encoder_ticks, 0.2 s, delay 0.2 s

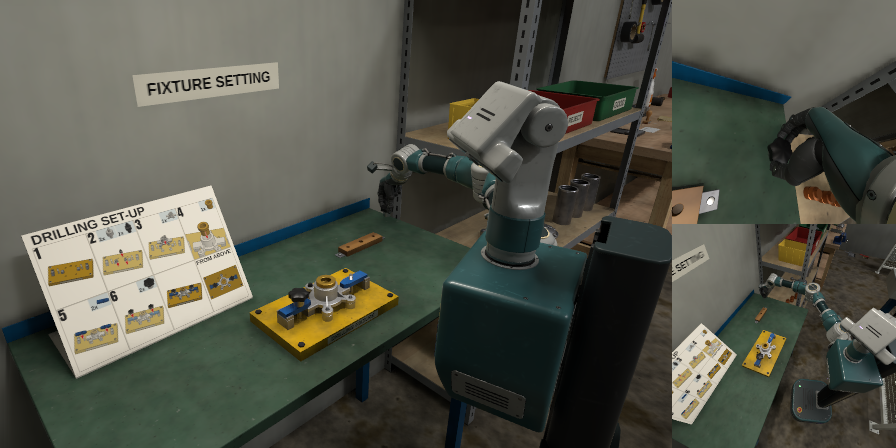R joints 102 69 -113 48 84 -50 30, 577 -681 68, 1 0 -100, 71 -70 1, 36, tips 15 21 124, 23 71 125, 6 72 125, -10 42 57, -22 41 51. Torso joints 622. Base. Camera -58 656 678, 48 -77 -42, -85 -53 0
3211,2830,762,2594,3004,1479,2384,36,15,21,124,23,71,125,6,72,125,-10,42,57,-22,41,51,622,0,0,2048

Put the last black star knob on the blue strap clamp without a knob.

3241,2928,835,2749,3094,1455,2094,21,16,39,119,22,62,123,6,63,122,-10,42,56,-22,42,50,622,0,0,2048
